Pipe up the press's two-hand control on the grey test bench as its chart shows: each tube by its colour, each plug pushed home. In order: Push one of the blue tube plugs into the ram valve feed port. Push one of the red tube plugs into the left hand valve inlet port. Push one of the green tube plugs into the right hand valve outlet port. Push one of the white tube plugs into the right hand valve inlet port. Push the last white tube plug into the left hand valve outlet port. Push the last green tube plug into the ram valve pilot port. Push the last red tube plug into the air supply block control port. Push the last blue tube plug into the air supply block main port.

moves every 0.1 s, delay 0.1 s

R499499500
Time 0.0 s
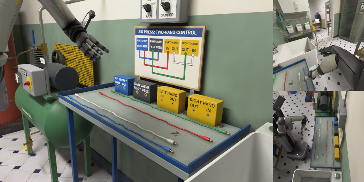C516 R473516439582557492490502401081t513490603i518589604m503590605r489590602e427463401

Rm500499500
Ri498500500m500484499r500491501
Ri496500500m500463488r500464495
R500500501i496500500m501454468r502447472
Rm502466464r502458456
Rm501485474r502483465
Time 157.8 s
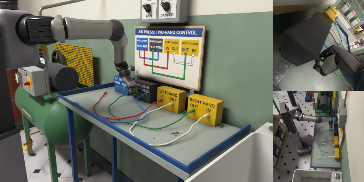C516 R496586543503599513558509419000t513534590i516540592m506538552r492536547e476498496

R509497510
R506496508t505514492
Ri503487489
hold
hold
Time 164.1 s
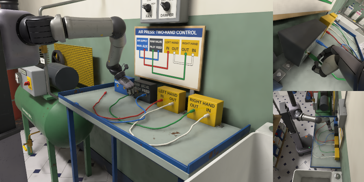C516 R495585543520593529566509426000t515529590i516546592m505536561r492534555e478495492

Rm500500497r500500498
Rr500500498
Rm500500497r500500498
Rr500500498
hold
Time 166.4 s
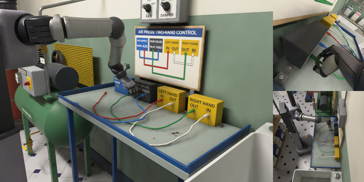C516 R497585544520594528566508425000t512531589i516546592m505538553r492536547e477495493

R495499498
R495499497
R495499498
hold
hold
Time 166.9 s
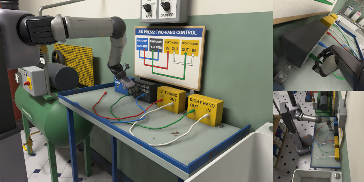C516 R496585544520594528566508425000t514531589i516546592m505538553r492536547e478495493

hold
Rt502510495i502489493
Rt501503498i501497497m500499504r500499503
Rt500495500i499506499m500500505r500499504
Rt500493501i499509500m500499507r500497506
Rt499492501i498509500m500500506r500499506
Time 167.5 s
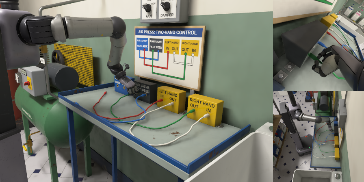C516 R496585544520594528566508425002t515529589i516549591m505537557r492535550e477495492

Rt499496501i499505500
hold
hold
R497495498
R495487496
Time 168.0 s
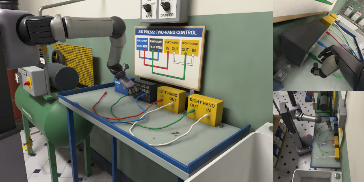C516 R495585543520594528566508425011t514523591i514556591m505537562r492534555e478495492

R490479492502500497500
R485472487504501494500
R480471484505501491500
R479474483506501490500e504490486
R482481486505501491500
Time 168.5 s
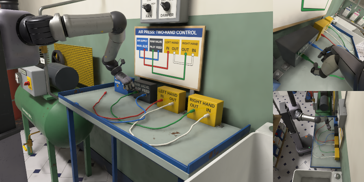C516 R490576539528590533566507425011t514523591i514556591m505537562r492534555e479489487

R489489491
hold
hold
hold
hold
R492500506499497499500
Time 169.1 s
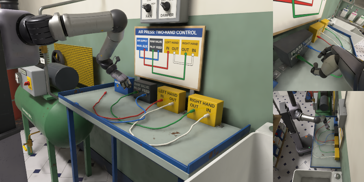C516 R488573537532588535566506425011t514523591i514556591m505537562r492534555e480488486

R484501512499494499500t501504499i501497499r500500499
R475501521499490499500t500501500i500498500r500499500
R467501528499486499500t501504499i501496499m500500499r500500499
R461501534499483499500t501508497i501492497m500500497r500500498
R456501538499481499500t500499500i500501500m500500501r500500501
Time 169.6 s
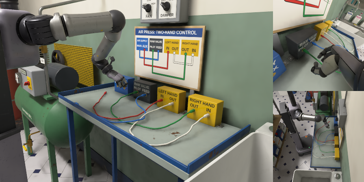C516 R479573545528588538576504435003t515528589i515551590m505537561r492534554e476488494

R453502540499480499500r500500501
R452504540499480499500i499504502m500500502
R452510540500479498500t500498501
R454517538500479498500
R460524534500480498500
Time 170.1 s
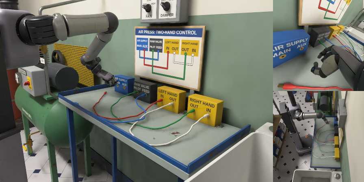C516 R459577562518588544592501460008t515525590i515554591m505537563r492534555e467491509

R466528528500482499500e480523523
R474528521500485499500e483523518
R481524515500488499500
R488516509
hold
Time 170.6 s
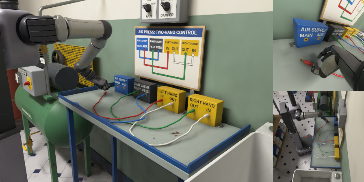C516 R450587569512588546597499477008t515525591i515554591m505537563r492534555e460498516

R497503501500498500500
R498500500
hold
hold
R502503502501499500500
R504508503501497500500
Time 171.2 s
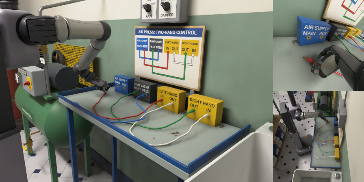C516 R450588570511588546598500478008t515525591i515554591m505537563r492534555e459499517

R505514503
R504516503
R502516502
R500514500
hold
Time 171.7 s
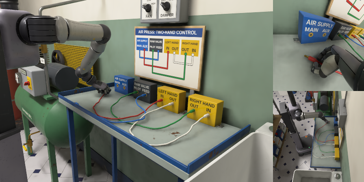C516 R451593571509588547598500481008t515525591i515554591m505537563r492534555e458503517

hold
R499501500
Rt500504500i501496500
Rt500505500i501495500
Ri500495500
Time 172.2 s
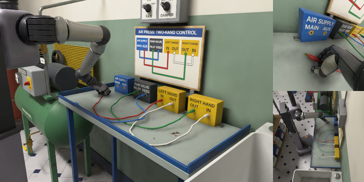C516 R451595571509588547598500481004t515528590i515551592m505537563r492534555e458503517

Ri500495500
Ri500495500
Rt499498500i500499500
Rt500503498i501496498m500500499r500500499
Rt500508496i501492495m500500497r500500497
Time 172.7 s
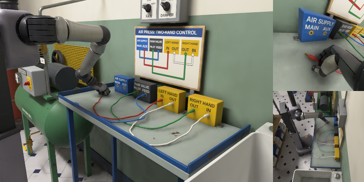C516 R451595571510588547598500481001t515528590i516547592m505537562r492534555e458503517

Rt501510496i502490495
Rm500500497r500500498
R500500500t500508496i501492496m500500497r500500498
R500500500t500509496i501491495r500500498
Rt500506497i501494497m500500497r500500498
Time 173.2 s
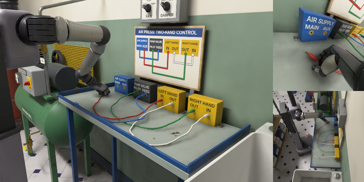C516 R451595571509588547598500481000t515530590i516546591m505537557r492534551e458503517

Rt500507497i501493497r500500498
Rt500508496i501492496m500500498r500500498
R500499500t501510495i502491495m500500498r500501498
R500493500m500500498
R501484499500501501500m500501498r500501499
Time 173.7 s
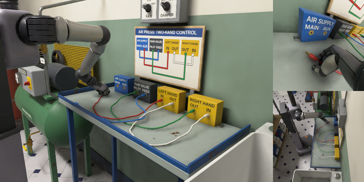C516 R451594571509588547598500481000t515530590i516546591m505537554r492535548e458503517

R503476496501505502500t500507497i501494497r500501499
R506472492501509503500t500505498i501496498
R509473489501514505500
R511477487500518506500
R512483486498520507500
